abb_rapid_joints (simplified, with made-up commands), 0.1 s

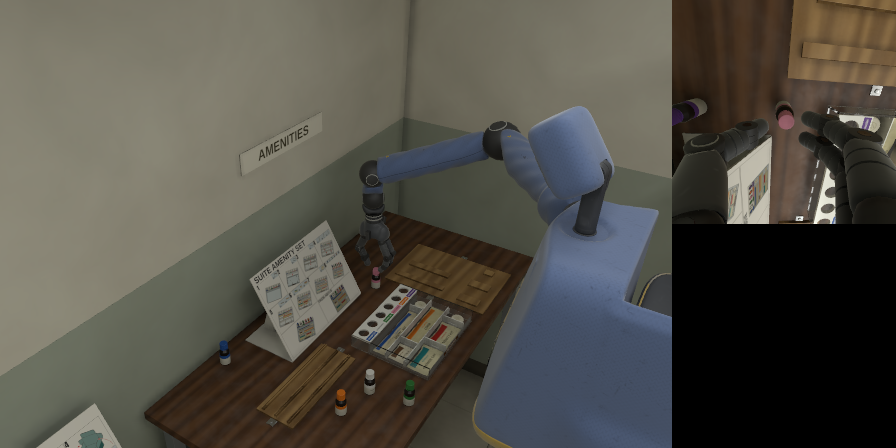R joints 91 53 -113 81 -72 5 -62, 794 -526 99, -6 0 -100, -100 -1 6, 41, tips 0 -32 177, 15 32 178, -15 31 178. Torso joints 871. Base. Camera -95 1083 1365, 47 -72 -52, -84 -55 0
MoveAbsJ [91.3,52.9,-112.6,81.2,-72.1,5.3,-62.0], v10, fine, tool0;
g_MoveTo 41.0;
Set_thumb [0.0,-32.0,177.0];
Set_index [15.2,31.7,178.3];
Set_middle [-15.2,31.4,178.4];
Set_torso [871.0];
Set_base [0.0,0.0,0.0];

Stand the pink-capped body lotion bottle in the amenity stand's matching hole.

MoveAbsJ [89.8,52.7,-112.6,80.6,-70.6,4.7,-62.2], v150, fine, tool0;
g_MoveTo 30.9;
Set_thumb [0.0,-26.1,177.0];
Set_index [15.2,26.8,178.3];
Set_middle [-15.2,25.5,178.4];
